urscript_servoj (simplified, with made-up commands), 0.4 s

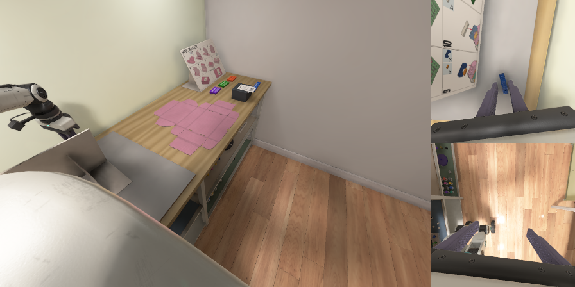R joints 115 80 -87 120 -72 111 -126, 331 -361 306, 0 0 -100, -16 -99 0, 128. L joints 71 93 -96 49 108 -72 -34, 235 773 70, 0 0 -100, -22 98 0, 28. Torso joints 395. Base. Head 30 46. Camera 140 40 566, 60 35 -72, 50 -87 0
right: servoj([2.0006, 1.3879, -1.5194, 2.1002, -1.2483, 1.9348, -2.2018])
right: rq_move(0)
left: servoj([1.2381, 1.6242, -1.6838, 0.8564, 1.8916, -1.2532, -0.5977])
left: rq_move(199)
set_torso([0.395])
set_base([0.000, 0.000, 0.0000])
set_head([0.5215, 0.8011])

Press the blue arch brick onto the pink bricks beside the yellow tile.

left: servoj([1.2126, 1.5670, -1.7093, 0.7821, 1.9434, -1.2294, -0.5621])
set_head([0.5197, 0.8009])
